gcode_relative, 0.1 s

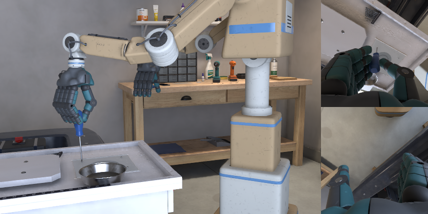R 661 -242 187, 0 0 -100, 0 100 0, 156, tips 0 -96 181, 43 93 184, 14 93 184, -14 93 184, -43 93 184. L 546 512 179, -1 7 -100, -28 -96 -7, 20, tips 0 27 180, 43 -18 183, 14 -18 183, -14 -18 183, -43 -18 183. Camera -326 1503 415, 46 -87 -16, -89 -47 -2

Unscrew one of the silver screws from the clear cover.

T2 G91 G1 X-0.3 Y-1.3 Z0.1 A-0.2 B-0.1 C-12.0 S4.5
